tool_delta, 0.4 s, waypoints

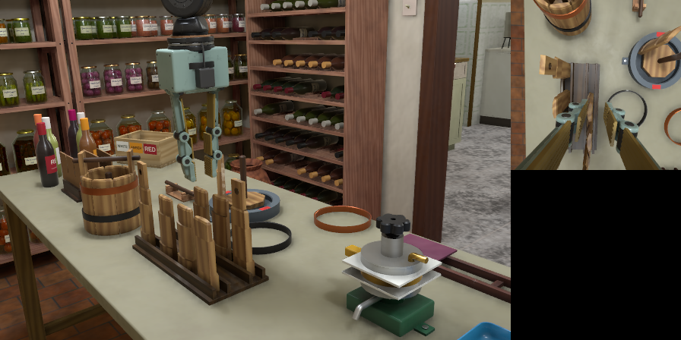R -125 278 985, 0 100 2, 84 -1 54, 34. Base. Camera 1243, -1 28 96, 100 4 0

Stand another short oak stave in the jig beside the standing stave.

R484486502501498493500 B500500500
